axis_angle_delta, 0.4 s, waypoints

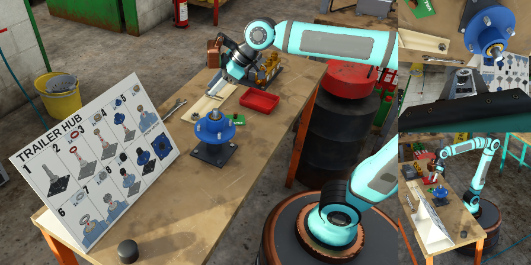R 450 290 1056, 36 48 -80, -80 60 0, 36. Base. Camera -230 868 1644, 60 -46 -65, -61 -79 -1

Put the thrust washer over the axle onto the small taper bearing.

position: -6.0 4.0 0.4; rotation: 0.07 -0.03 -1.00 6.9; gripper: 2.6
base: 0.0 0.0 0.0
